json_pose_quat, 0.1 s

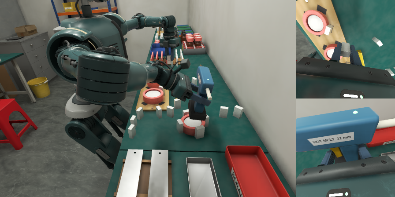R 477 -203 176, 87 -1 -50, -1 -100 0, 58. L 358 301 153, 1 -2 -100, 85 -53 2, 24. Base. Camera 351 -745 513, -12 84 -52, 99 9 -8
{"right": {"position": [0.477, -0.203, 0.176], "rotation": [0.002, 0.866, -0.004, 0.501], "gripper": 0.058}, "left": {"position": [0.358, 0.301, 0.153], "rotation": [0.010, 0.874, 0.486, 0.002], "gripper": 0.024}, "base": [0.000, 0.000, 0.000]}

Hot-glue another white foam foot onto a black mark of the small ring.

{"right": {"position": [0.476, -0.203, 0.177], "rotation": [0.002, 0.865, -0.004, 0.501], "gripper": 0.056}, "left": {"position": [0.340, 0.353, 0.136], "rotation": [0.007, 0.895, 0.445, 0.005], "gripper": 0.023}}
